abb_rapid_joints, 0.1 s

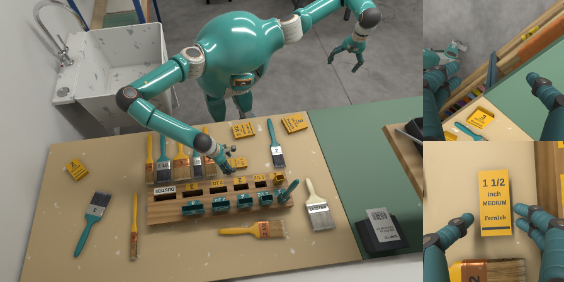R joints 114 92 -101 118 -68 45 -126, 467 -222 36, 12 44 -89, 97 -26 0, 56, tips 0 -36 145, 12 35 147, -12 39 147. L joints 138 132 -92 133 -69 105 62, 279 427 176, -1 0 -100, 85 52 -1, 92, tips 0 55 146, 12 -54 147, -12 -54 147. Torso joints 396. Base. Camera 842 -411 1010, -46 14 -88, 37 93 -5
T_ROB_R: MoveAbsJ [114.2,91.9,-101.3,118.3,-67.9,44.8,-126.3], vmax, fine, tool0;
T_ROB_R: g_MoveTo 56.2;
T_ROB_R: Set_thumb [0.0,-35.9,145.2];
T_ROB_R: Set_index [11.5,35.3,146.6];
T_ROB_R: Set_middle [-11.5,39.4,146.8];
T_ROB_L: MoveAbsJ [138.5,132.3,-92.5,132.6,-69.3,104.5,61.9], vmax, fine, tool0;
T_ROB_L: g_MoveTo 92.1;
T_ROB_L: Set_thumb [0.0,55.2,145.5];
T_ROB_L: Set_index [11.5,-54.2,146.8];
T_ROB_L: Set_middle [-11.5,-53.9,146.5];
Set_torso [396.4];
Set_base [0.0,0.0,0.0];

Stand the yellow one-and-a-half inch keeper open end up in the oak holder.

T_ROB_R: MoveAbsJ [121.2,86.2,-99.9,117.6,-70.1,57.6,-115.4], vmax, fine, tool0;
T_ROB_R: g_MoveTo 46.2;
T_ROB_R: Set_thumb [0.0,-29.9,144.2];
T_ROB_R: Set_index [11.5,31.4,145.8];
T_ROB_R: Set_middle [-11.5,34.7,145.6];
T_ROB_L: MoveAbsJ [138.4,132.3,-92.6,132.5,-69.4,104.5,61.8], vmax, fine, tool0;
T_ROB_L: g_MoveTo 92.7;
T_ROB_L: Set_thumb [0.0,55.4,145.5];
T_ROB_L: Set_index [11.5,-54.5,146.8];
T_ROB_L: Set_middle [-11.5,-54.2,146.5];
Set_base [0.2,-0.1,0.0];
